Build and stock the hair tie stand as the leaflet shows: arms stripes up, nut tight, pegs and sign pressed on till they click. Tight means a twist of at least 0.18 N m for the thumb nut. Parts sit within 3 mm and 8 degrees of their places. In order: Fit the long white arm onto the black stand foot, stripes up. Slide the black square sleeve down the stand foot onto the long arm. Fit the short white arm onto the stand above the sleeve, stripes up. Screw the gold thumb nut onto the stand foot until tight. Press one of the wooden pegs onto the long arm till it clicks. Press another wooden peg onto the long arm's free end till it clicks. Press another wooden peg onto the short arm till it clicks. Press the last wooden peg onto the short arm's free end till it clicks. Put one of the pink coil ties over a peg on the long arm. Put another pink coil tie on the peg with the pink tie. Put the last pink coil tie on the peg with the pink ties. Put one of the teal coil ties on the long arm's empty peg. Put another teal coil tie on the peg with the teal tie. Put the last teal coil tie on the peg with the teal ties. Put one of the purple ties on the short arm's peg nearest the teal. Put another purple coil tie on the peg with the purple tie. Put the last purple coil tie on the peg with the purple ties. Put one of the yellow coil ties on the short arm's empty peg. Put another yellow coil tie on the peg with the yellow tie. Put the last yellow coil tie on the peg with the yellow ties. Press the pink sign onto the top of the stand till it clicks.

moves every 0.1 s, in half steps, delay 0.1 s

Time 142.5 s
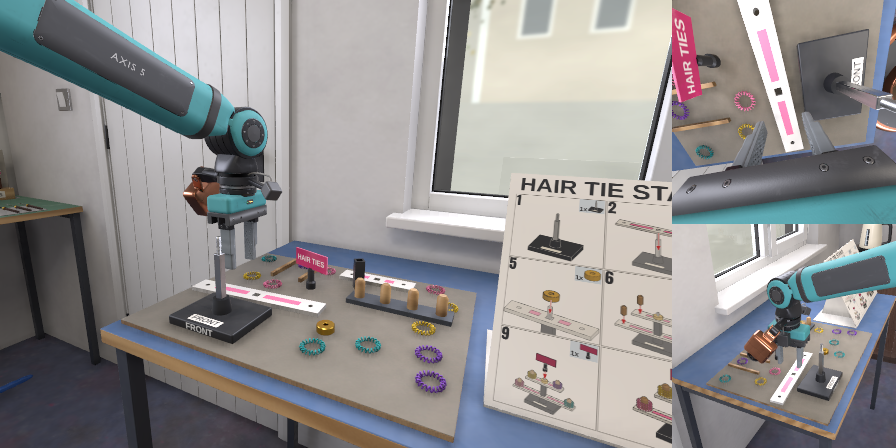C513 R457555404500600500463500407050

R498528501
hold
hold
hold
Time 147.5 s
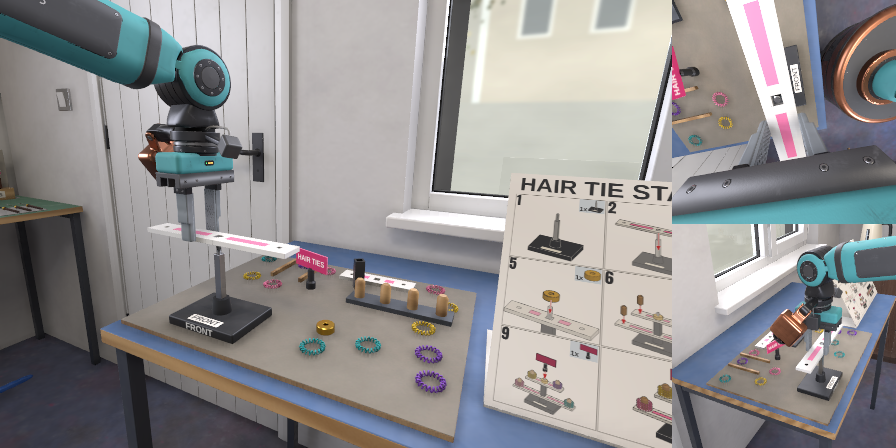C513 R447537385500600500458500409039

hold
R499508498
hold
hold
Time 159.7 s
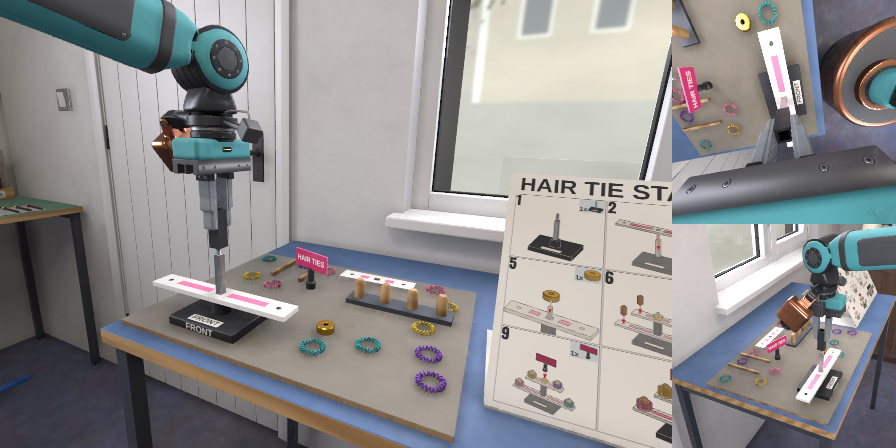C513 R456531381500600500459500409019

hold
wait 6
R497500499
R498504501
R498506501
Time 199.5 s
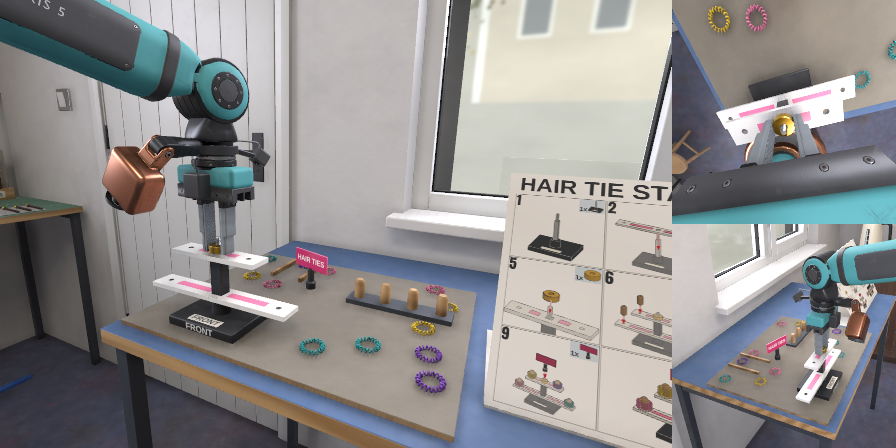C513 R455540381500600500589500454027

hold
hold
hold
R498496496500492500500
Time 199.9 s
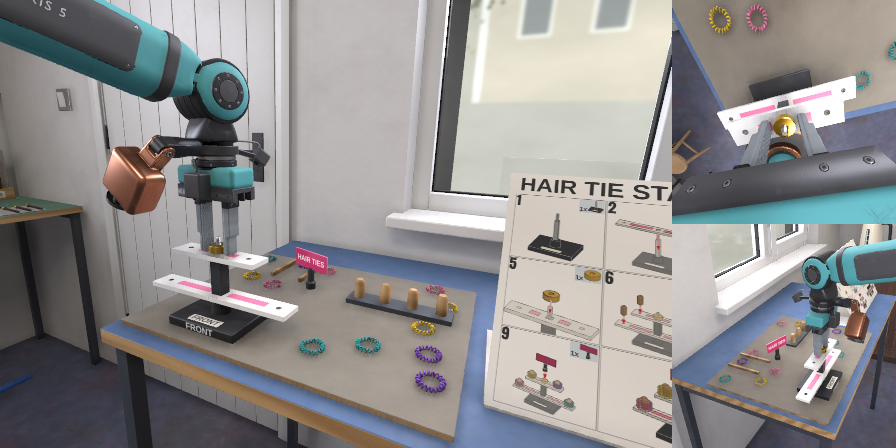C513 R455540381500600500589500455038

R498496496500454500500
R499498498500410500500
R499498498500374500500
R499498498500356500500
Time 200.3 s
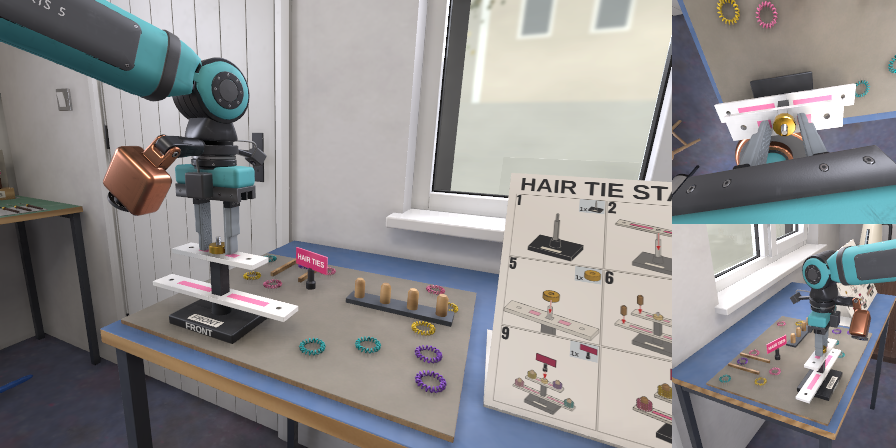C513 R455540381500600500596500472038

R498498498500350500500
R498498500500348500500
R498498499500348500500
R498498499500348500500
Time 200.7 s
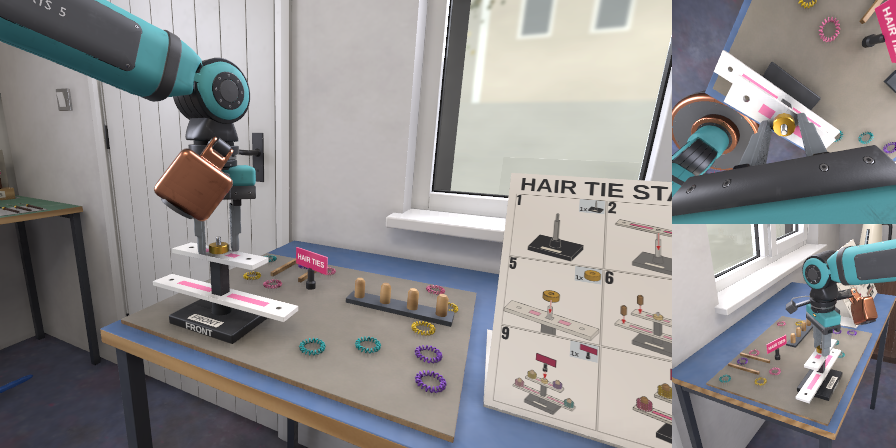C513 R455540381500600500587500549038

R498498499501350498500
R499498498502350499500
R499498498502350499500
R498496499500348500500
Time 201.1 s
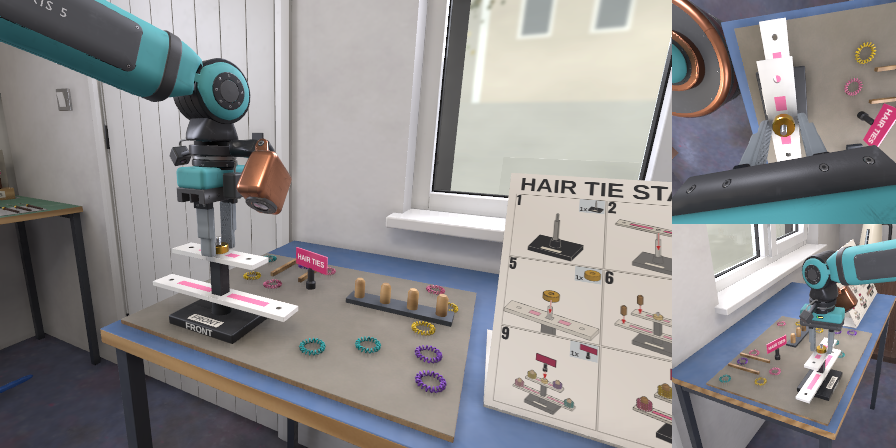C513 R455540381500600500523500597038

R498496498500348500500
R498498500500348500500
R498498499502348501500
R498498499502350501500
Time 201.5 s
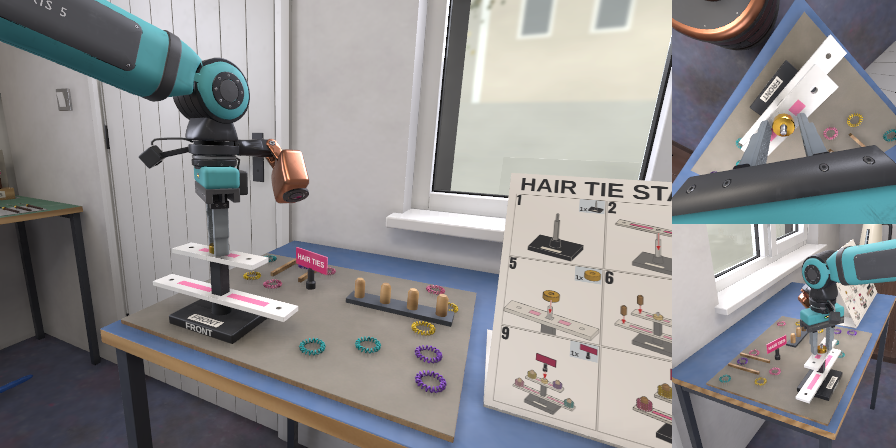C513 R455540381500600499444501583038

R499498499501350501500
R499498498502350499500
R499498498502348499500
R500498498500348500500
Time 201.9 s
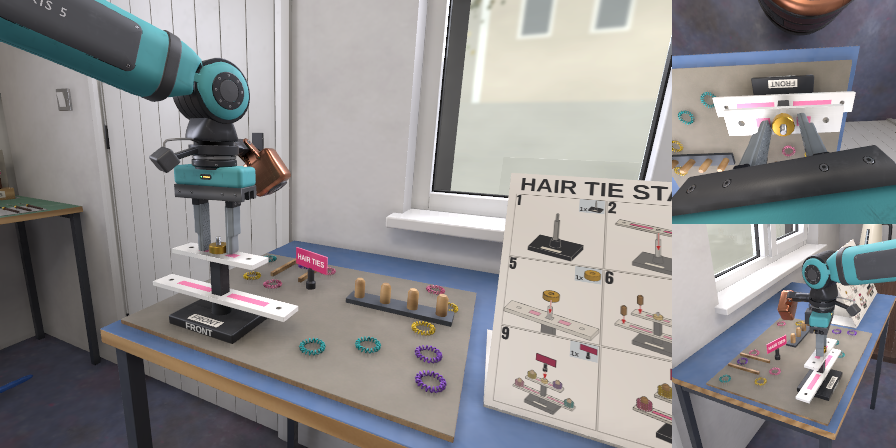C513 R455540381500600500401500515038

R498498498500348500500
R499498498500348500500
R498498499500348500500
R498496499500350500500
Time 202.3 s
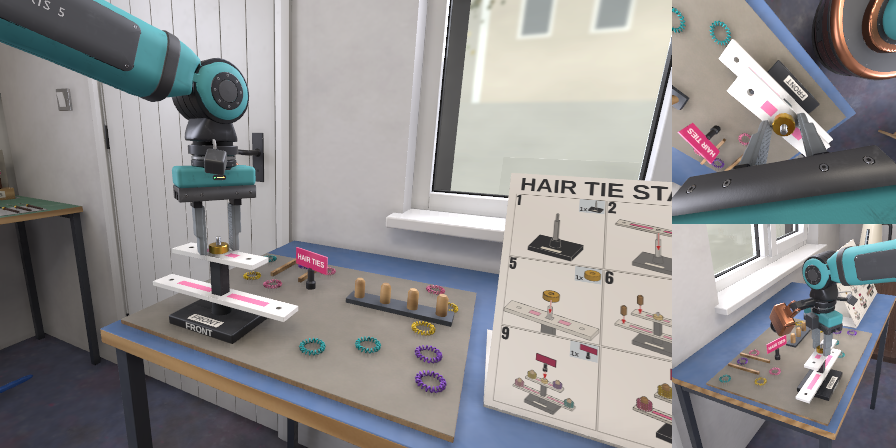C513 R455540381500600500423500437038

R499498498498350501500
R499498498498356501500
R499498498498394501500
hold
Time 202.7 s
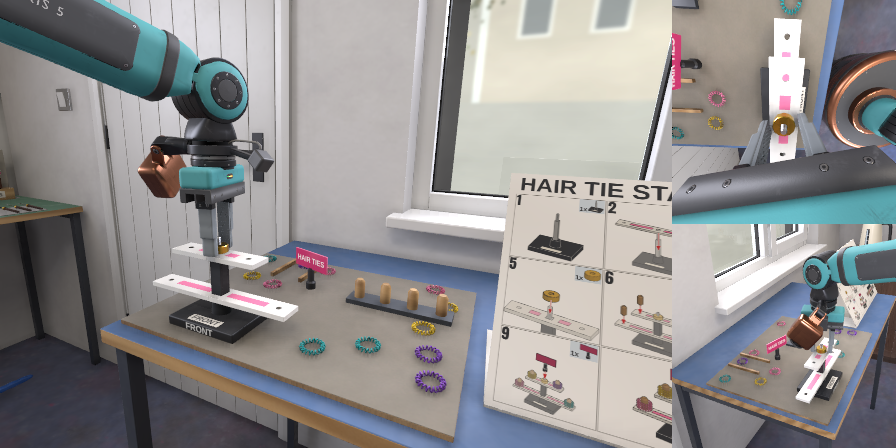C513 R455540381500600500494500400038

R498498500500476500500
R498498500500494500462
hold
hold
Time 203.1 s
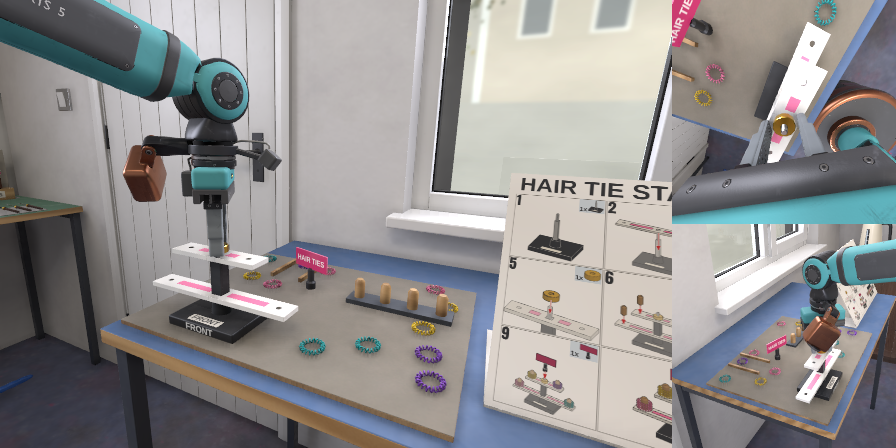C513 R455540381500600500520500402028

hold
R498498500500508500500
R498498500500546500500
R498498500500590500500
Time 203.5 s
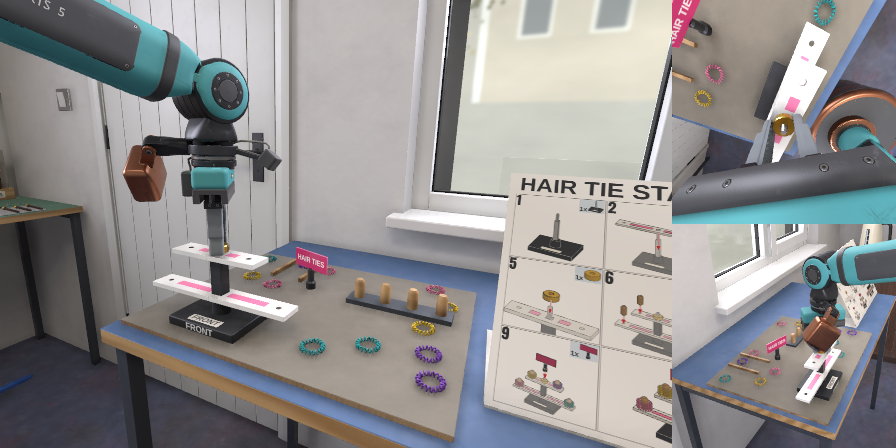C513 R455540381500600500518500402027

R498498500500626500500
R498498500500644500500
R498498498500650500500
R499498498500652500500
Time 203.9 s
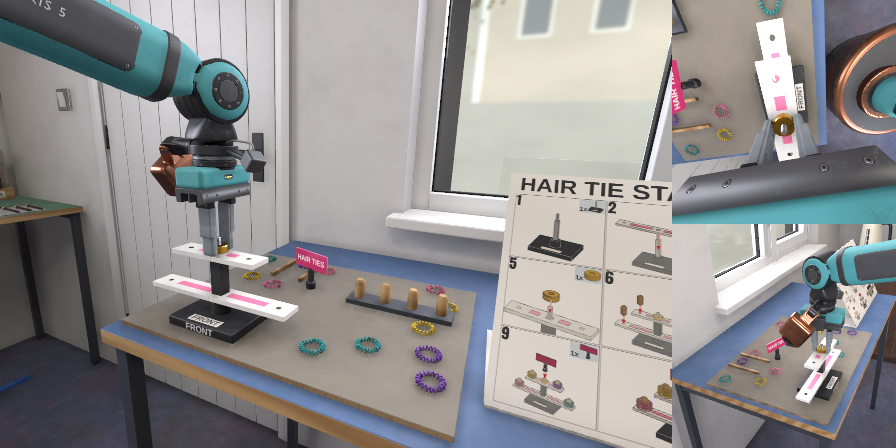C513 R455540381500600500455500411027

R499498498500650500500
R499498499500650500500
R498498499500650500500
R498498499500652500500
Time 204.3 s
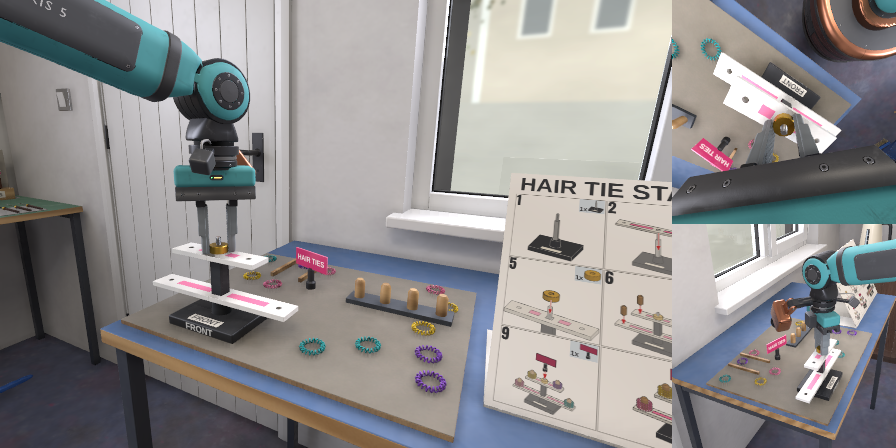C513 R455540381500600500404500473027

R498498500500652500500
R498498498500652500500
R498498499500652500500
R497498499500652500500
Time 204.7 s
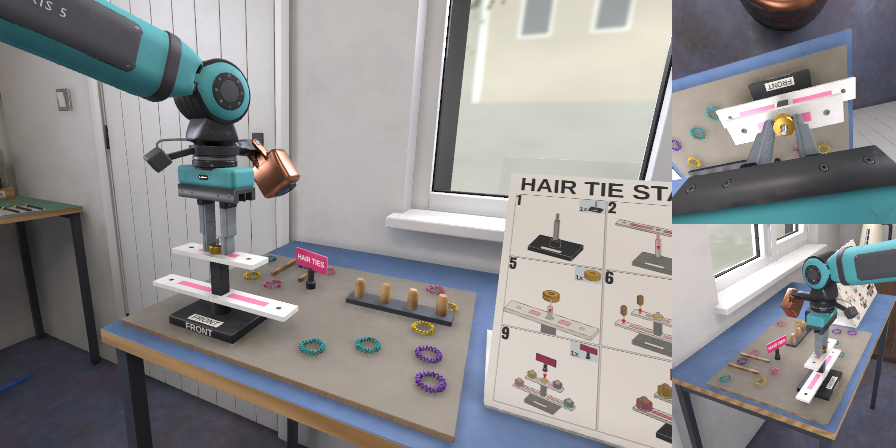C513 R455540381500600500415500553027

R497498500500652500500
R498498499500650500500
R498498499500650500500
R498498499500650500500
